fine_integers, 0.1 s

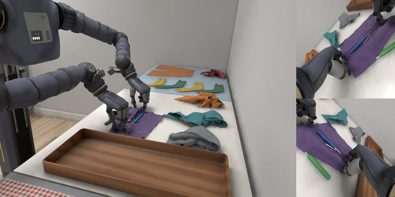R 480 -60 28, 4 1 -100, 99 14 4, 9, tips 15 29 124, 15 64 125, 6 43 73, -10 41 64, -21 39 58. L 494 144 19, 3 -1 -100, -95 31 -3, 20, tips 15 -23 124, 15 -71 125, 7 -44 75, -10 -40 66, -21 -39 60. Base. Camera 781 -744 401, -25 91 -34, 96 28 4
48028,-5970,2819,20490,23503,446,939,1502,2932,12447,1507,6403,12527,641,4341,7280,-976,4060,6448,-2145,3946,5834,49372,14439,1920,-18327,25291,-459,1995,1518,-2254,12421,1537,-7106,12525,658,-4392,7463,-989,-4041,6596,-2122,-3921,5956,0,0,0

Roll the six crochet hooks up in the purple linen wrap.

47929,-6054,4005,20488,23500,441,1011,1528,2925,12435,1436,6494,12590,642,4333,7430,-976,4068,6592,-2117,3954,5849,49323,14450,1902,-18291,25306,-459,1499,1518,-2654,12421,1537,-6706,12525,658,-4392,7375,-992,-3977,6651,-2109,-3859,5950,0,0,-1
